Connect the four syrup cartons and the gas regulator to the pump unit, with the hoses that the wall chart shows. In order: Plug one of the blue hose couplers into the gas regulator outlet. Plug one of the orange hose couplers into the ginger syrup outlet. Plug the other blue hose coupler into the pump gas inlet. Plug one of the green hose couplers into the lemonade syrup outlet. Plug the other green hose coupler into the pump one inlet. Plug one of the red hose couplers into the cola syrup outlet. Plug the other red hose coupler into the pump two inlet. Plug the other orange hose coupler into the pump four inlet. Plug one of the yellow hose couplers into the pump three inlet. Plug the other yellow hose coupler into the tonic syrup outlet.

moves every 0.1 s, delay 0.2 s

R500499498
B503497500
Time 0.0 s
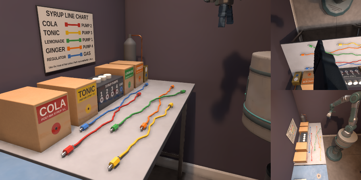C516 R613494524500600499429499430090e629378445

B511491500
B522481500
B532472500
B541465500
B547461500
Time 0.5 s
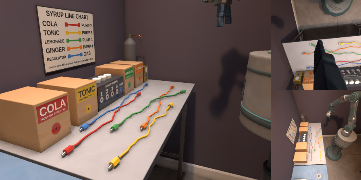C516 R613494531500600500429500430090e629378451

B550458500
B549458501
B545461501
B539466500
B531473500
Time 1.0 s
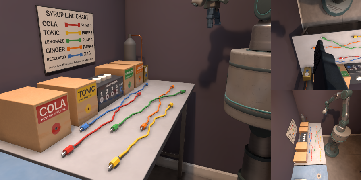C516 R610494563500600499429499430090e627378481

B521483500
B510492500
hold
hold
hold
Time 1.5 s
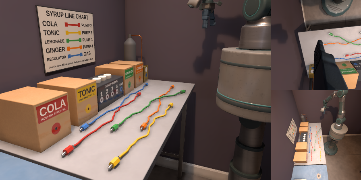C516 R609494578500600499429499430090e626378498

hold
hold
hold
hold
R500499498
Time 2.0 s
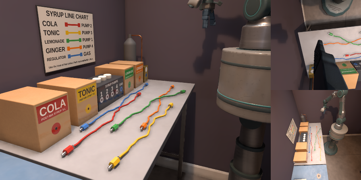C516 R610494578500600499429499430090e626378499

R500502499e499504502
R500507499e499509502
R500513498e500516501
R500519498e500521501
R500524498e499524503
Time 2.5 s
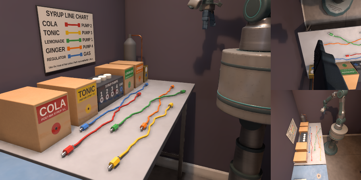C516 R610496578500600499429499430090e626380499

R500527498e499524504
R500525498e499523503
R500522498e499523502
R500520498e500522501
R500520498e499522502
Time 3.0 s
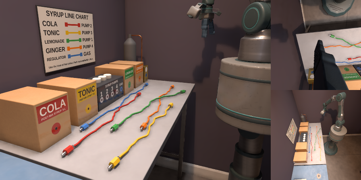C516 R610508578500600499429499430090e625391500

R500520499e499522502
R500520499e499522502
R500519499e500522501
R500519498e500522501
R500520498e500522501
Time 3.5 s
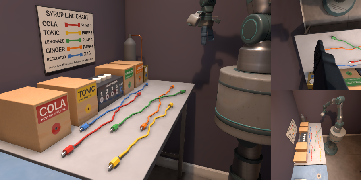C516 R610520578500600499429499430090e625402500

R500520498e500522501
R500520498e500522501
R500520499e500522501
R500520499e500522501
R500519499e500522501
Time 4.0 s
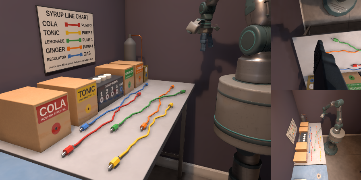C516 R610531578500600499429499430090e625413500

R500517498e500521499
R500512498e500519498
R500505498e500511499
hold
hold
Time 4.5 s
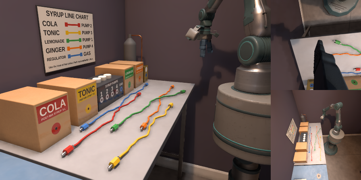C516 R610540578500600499429499430090e625423499

hold
hold
hold
R489505498500500500460
R476511497500500500460
R462518497502498501460
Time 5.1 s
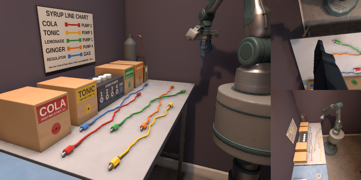C516 R610540578500600499429499430090e626424499

R455521497505495503464
R451523496506494504500
R451523497506494504500
R450523497505493504500
R450523498505493504500
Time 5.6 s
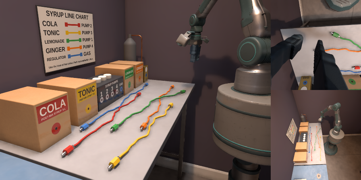C516 R591549577497600504432501426030e619426503

R450523498506493505500
R451523498506494505500
R451522498505494505500
R450522498505493505500
R450523499505493505500
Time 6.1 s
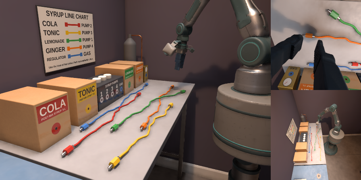C516 R566561576491599512441504420030e607431509

R450523499506493505500
R450522500505493506500
R450522500505493506500
R451522501505493506500
R450522502505493505500
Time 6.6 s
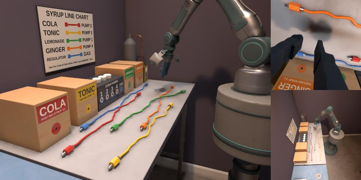C516 R541574576482597518450507414030e593440514

R450521503505493505500
R451521504504494505500
R460517505503496504500
R471512506
R485505504501499502500
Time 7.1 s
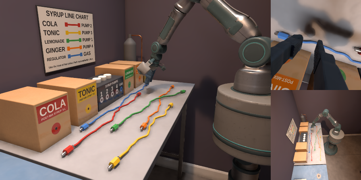C516 R516586577473594523460510409030e578452519

hold
hold
hold
hold
hold
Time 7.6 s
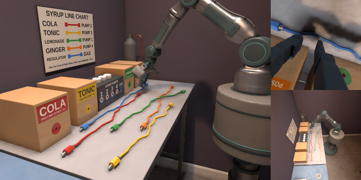C516 R508589578470593523461511409030e574457520

hold
R501497500
hold
hold
R501499499
hold
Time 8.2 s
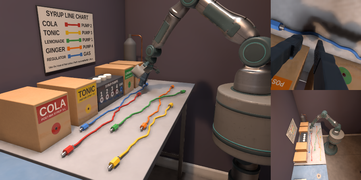C516 R508589579470593523461511409030e574457520

hold
R500499500
R499501501
R497502502
R497503502
R497503502
R497503501
R497502502
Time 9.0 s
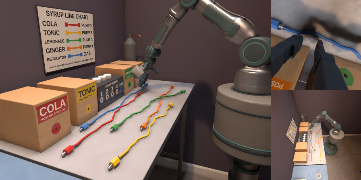C516 R507590579470593523461511409030e573458521

R497502502
R497502502
R498503501
R499503500
R500503500
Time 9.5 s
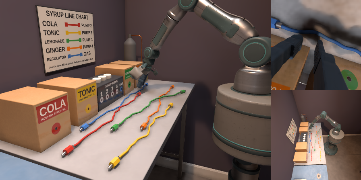C516 R505592581470593523461511409030e572461522

R500502500
R500502500
R500503500
R500503499
R501499499
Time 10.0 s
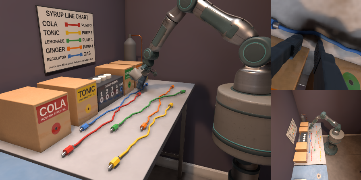C516 R504594581470593523461511409030e571462523

hold
hold
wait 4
R503498498499501500500
R507497497499502499500
R512497495499503498500
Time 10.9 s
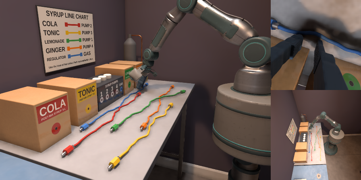C516 R504594581470592524461511409030e571463523

R518498493499504497500
R525499490498505496500
R530500488497506496500
R532500487497507495500
R532500486497507495500
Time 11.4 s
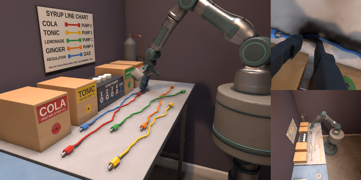C516 R511594578475594523456510411030e573459521

R529500488498506495500
R526500489498505496500
R520499492498504497500
R514499494498503497500
R508499497
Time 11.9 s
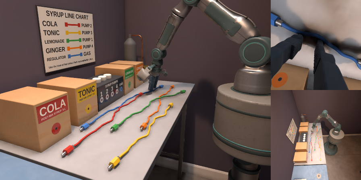C516 R526595572485597521447510416030e576454520

hold
R501499499500500500500
R501499499
hold
R500495500
R499488500
R503484499
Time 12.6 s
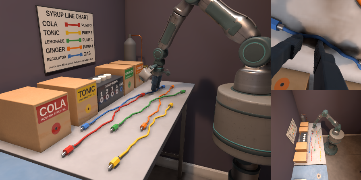C516 R530595571488597520445510417030e578453519

R510486497
R516490497500507501500
R518491500499520503500
R517491504498530505500
R516491507497533505500
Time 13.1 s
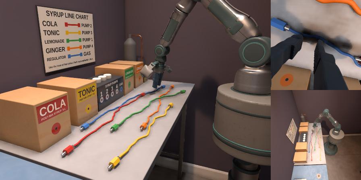C516 R533589570488597520443510418030e581449517

R513491510498533505500
R511492512500534506500
R509493513501534506500
R507494513501534506500
R506494514501533505500
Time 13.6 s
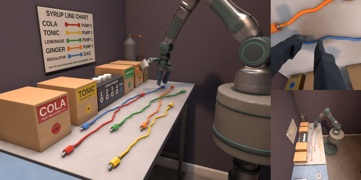C516 R540586574491597522410502456030e585446517

R505495514502533505500
R505495515503534505500
R504495515504534505500
R505496516504534504500
R504498516505534503500
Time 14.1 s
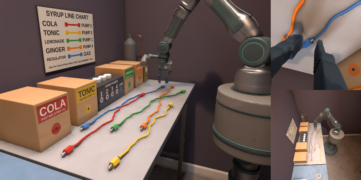C516 R543583581497596528401492514030e585447518

R503500514504527502500
R501502510503514501500
R501502506
hold
hold
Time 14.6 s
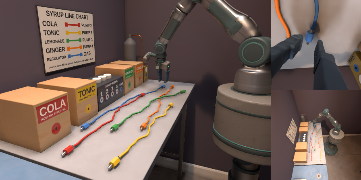C516 R544583590508594533423485562030e582451521

hold
hold
hold
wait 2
R501510499499501501500
R502521500
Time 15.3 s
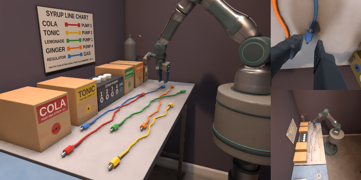C516 R544584590508594534423484562030e582451521

R502525501
R501519500500501500500
R501509499
hold
R500499499
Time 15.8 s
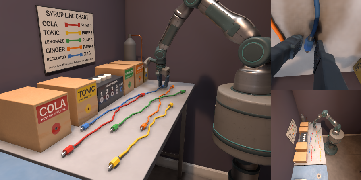C516 R545592591508594533424485564030e579456525

hold
hold
hold
R501500499
R501502499
R501503499501500500500
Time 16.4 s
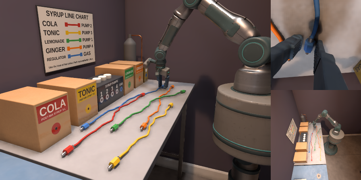C516 R545594591508594533425485564030e579457525

R501503500
R501503500
R500499499
hold
hold
